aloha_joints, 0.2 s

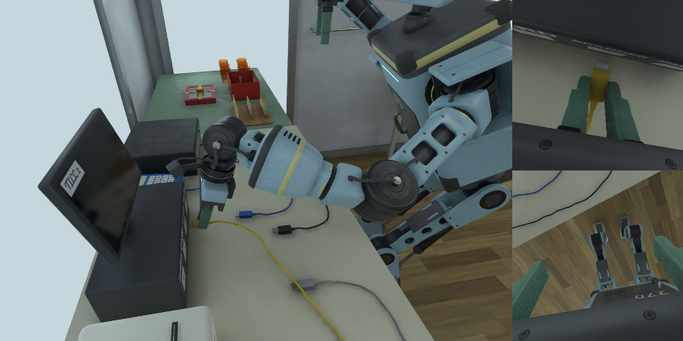R joints 159 3 -81 79 -53 106 -96, 386 48 370, 0 0 -100, 0 -100 0, 110. L joints 94 45 -42 72 53 -92 26, 662 446 61, 31 9 -95, 24 -97 -1, 17. Torso joints 355. Camera 492 940 528, 8 -83 -56, -100 -7 -3
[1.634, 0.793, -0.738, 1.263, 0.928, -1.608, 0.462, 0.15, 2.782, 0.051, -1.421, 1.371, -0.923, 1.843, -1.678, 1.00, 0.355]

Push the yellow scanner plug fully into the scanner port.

[1.656, 0.769, -0.744, 1.206, 0.916, -1.595, 0.436, 0.00, 2.782, 0.051, -1.421, 1.371, -0.923, 1.843, -1.678, 1.00, 0.355]
